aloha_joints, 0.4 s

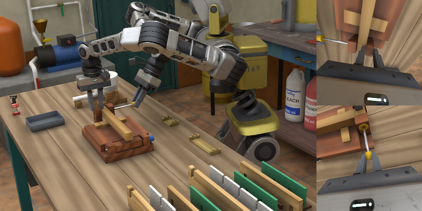R joints 113 9 -105 123 -113 72 -79, 369 54 923, 54 20 -82, 34 -94 0, 17. L joints 122 17 -128 78 -53 73 155, 509 106 945, 0 0 -100, 94 34 0, 23. Torso joints 328. Base. Camera 393 1700 1572, -6 -93 -37, -99 9 -6
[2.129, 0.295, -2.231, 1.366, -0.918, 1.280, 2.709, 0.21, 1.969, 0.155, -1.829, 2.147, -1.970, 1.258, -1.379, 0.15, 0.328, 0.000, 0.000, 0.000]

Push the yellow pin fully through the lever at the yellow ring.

[2.129, 0.295, -2.231, 1.368, -0.919, 1.278, 2.708, 0.00, 1.958, 0.151, -1.837, 2.091, -1.972, 1.236, -1.424, 0.00, 0.328, 0.000, 0.000, 0.000]
